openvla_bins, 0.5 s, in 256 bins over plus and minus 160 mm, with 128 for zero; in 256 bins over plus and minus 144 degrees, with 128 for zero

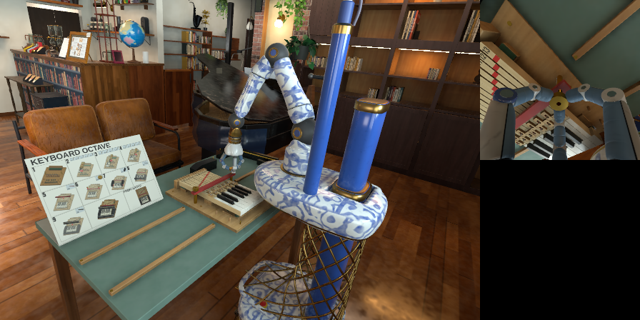R -39 53 1328, -9 92 38, 94 20 -27, 21, tips 0 -20 132, 16 9 131, -15 8 132. Base. Camera 650, 8 -92 -38

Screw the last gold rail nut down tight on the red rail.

127 136 132 128 128 128 10 128 128 128 128 128 128 128 128 128 128 128 128
